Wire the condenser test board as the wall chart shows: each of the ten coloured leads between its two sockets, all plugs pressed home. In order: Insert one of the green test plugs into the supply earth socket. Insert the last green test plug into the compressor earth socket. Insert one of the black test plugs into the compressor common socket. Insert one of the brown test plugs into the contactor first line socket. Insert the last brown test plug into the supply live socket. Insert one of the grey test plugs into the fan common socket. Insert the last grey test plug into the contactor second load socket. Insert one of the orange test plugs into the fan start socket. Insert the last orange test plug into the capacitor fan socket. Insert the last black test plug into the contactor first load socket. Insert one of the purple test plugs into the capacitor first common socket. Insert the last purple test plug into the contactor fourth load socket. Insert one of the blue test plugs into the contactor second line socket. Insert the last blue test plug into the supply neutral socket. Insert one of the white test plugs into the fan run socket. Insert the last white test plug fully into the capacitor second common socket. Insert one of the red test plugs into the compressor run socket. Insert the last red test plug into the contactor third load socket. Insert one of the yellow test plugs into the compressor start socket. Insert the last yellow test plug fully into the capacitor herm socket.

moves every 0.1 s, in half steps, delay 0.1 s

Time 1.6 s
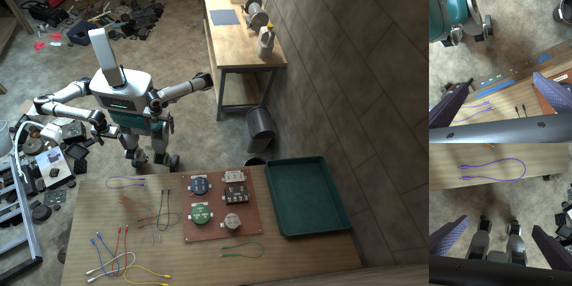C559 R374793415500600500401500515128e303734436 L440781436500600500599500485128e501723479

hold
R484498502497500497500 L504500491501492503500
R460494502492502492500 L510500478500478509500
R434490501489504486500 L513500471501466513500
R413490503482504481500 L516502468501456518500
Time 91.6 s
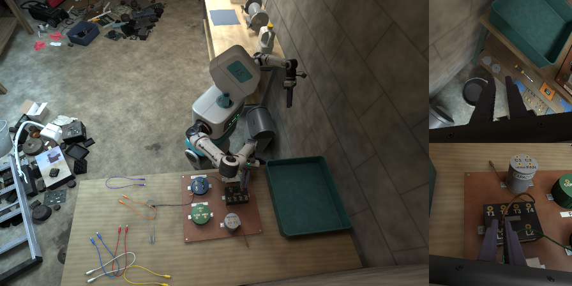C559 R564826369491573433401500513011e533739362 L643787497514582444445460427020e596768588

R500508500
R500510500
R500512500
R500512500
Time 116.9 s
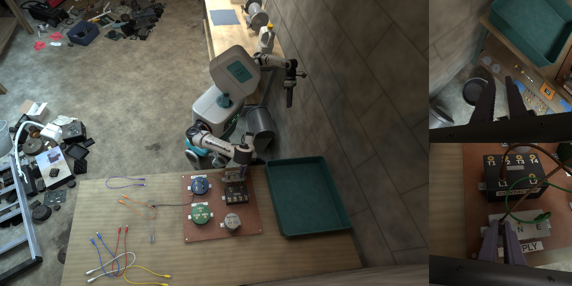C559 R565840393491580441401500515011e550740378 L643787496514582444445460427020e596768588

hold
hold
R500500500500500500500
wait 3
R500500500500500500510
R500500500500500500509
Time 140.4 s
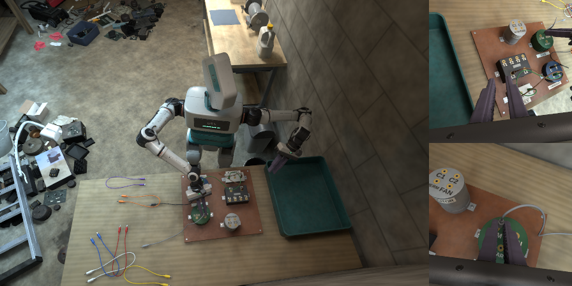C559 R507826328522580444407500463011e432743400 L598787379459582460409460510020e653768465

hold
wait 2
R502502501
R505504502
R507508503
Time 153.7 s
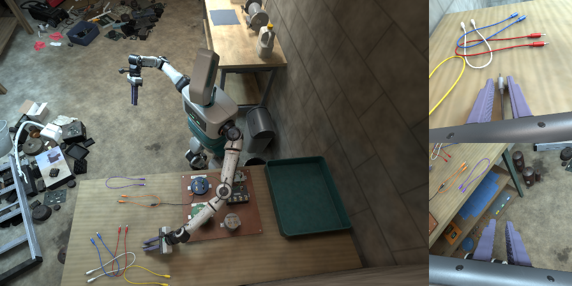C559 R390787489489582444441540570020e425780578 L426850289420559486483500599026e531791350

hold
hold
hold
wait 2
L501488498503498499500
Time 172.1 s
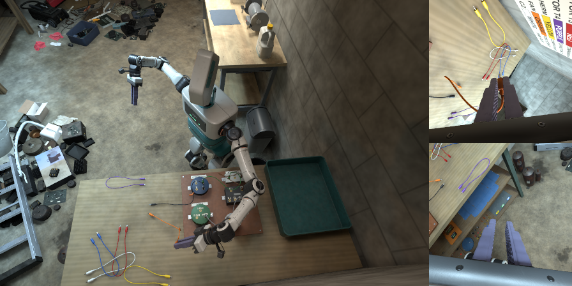C559 R390787488489582443441540570020e424780578 L480786287423562489464443426011e575771350

L566500582527480494500
L553502592527480494500
L544504598527480494500
L538508600526480496500
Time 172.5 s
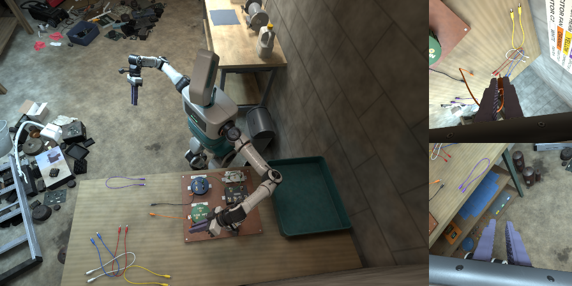C559 R390787489489582444441540570020e424780578 L492786304427567488475457413011e591767359

L534516601526480496500e563470561
L529530596527478494500e548478554
L525548590527478493500
L519570574527480493500
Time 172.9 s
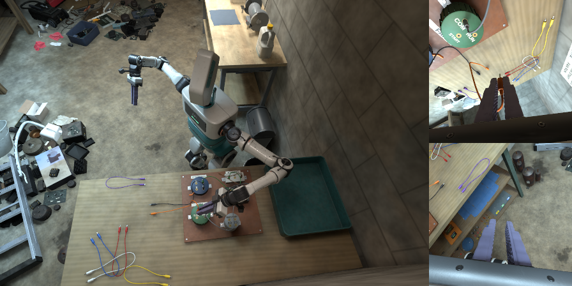C559 R390787489489582444441540570020e424780578 L500793327433573489493478403011e607759376

L512588551526478492500
L508596530524478491500
L505596518519480491500
L503584508514484493500e492502488
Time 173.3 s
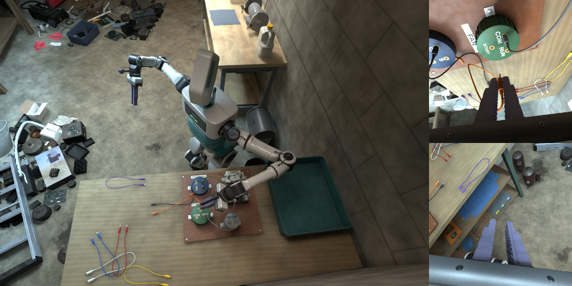C559 R390787489489582444441540570020e424780578 L503813336439579492509496400011e609755379

L500566504508492497500
L500546500503496499500
L502530501501498498500
L502516501
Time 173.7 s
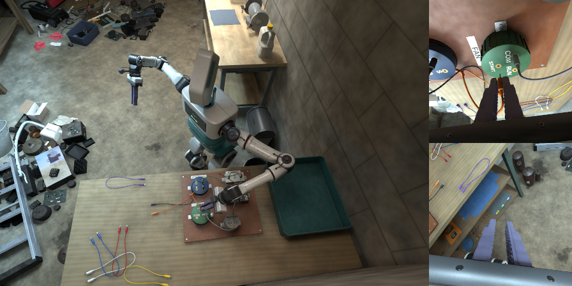C559 R390787489489582444441540570020e424780578 L503825336441580492513500401011e607756377

L500506500
hold
hold
hold
L500502500
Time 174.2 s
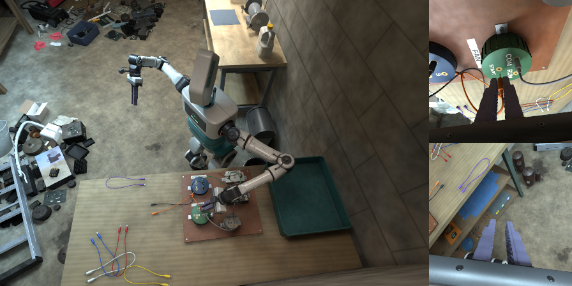C559 R390787489489582444441540570020e424780578 L503825336441580492513500401011e607756377

L500506500
L500508500
L500508500
L500508500499500502500
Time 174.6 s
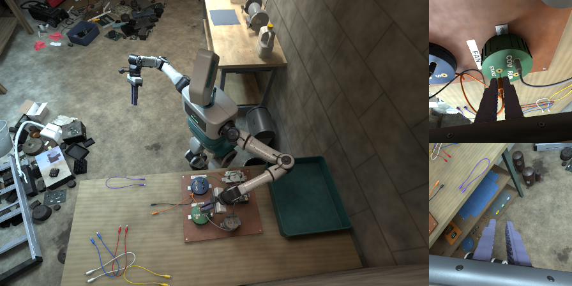C559 R390787489489582444441540570020e424780578 L503827336441580492513500401011e607756376

L500508500
L500510500
L500510500
L500510500
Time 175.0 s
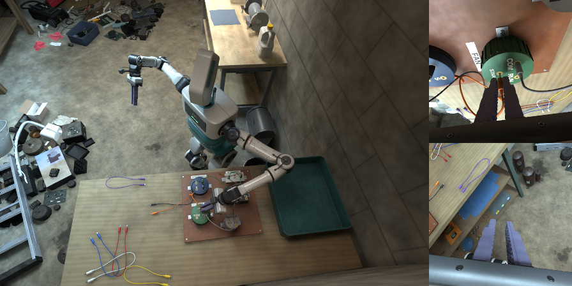C559 R390787489489582444441540570020e424780578 L503829336440580492513500401011e607756376

L500510500
L500514500
L502516501
L503516499
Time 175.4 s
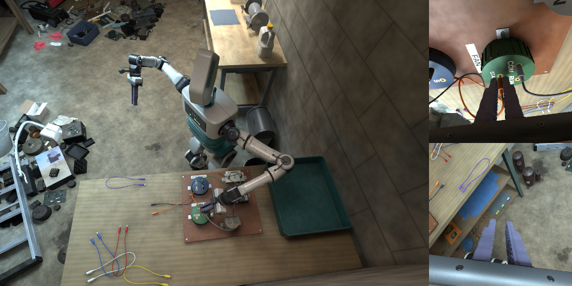C559 R390787489489582443441540570020e424780578 L503831336440579492513500401011e607756376

L503516499
L504520500
L504524500502500496500
L506528501
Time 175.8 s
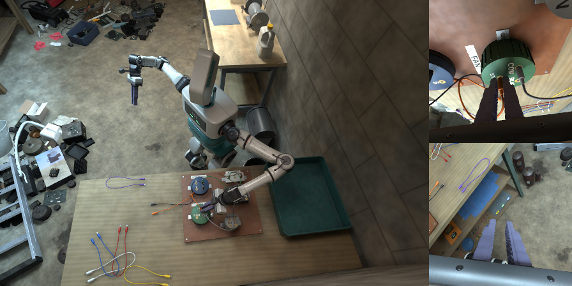C559 R390787489489582443441541570020e424780578 L503832336439578491513499401011e607756376

L506530501
L508530501
L508534501
L510538502
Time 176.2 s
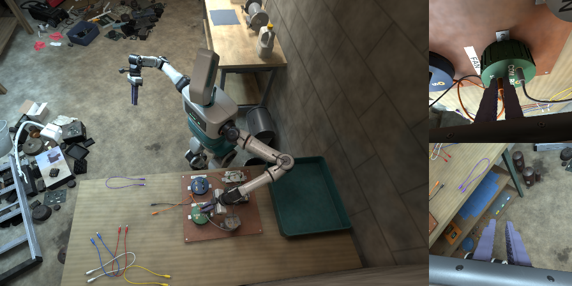C559 R390787489489582443441541570020e424780578 L503832336438578491513499401011e607756376

L512542503
L513546501
L500502496500500500500
hold
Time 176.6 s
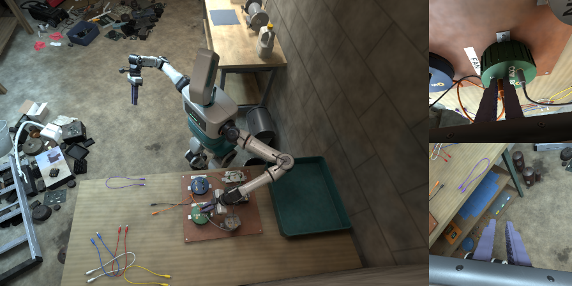C559 R390788489489582443441541570020e424780578 L503833336437577491513499401011e607756376

hold
hold
hold
hold
L501500498500500500500
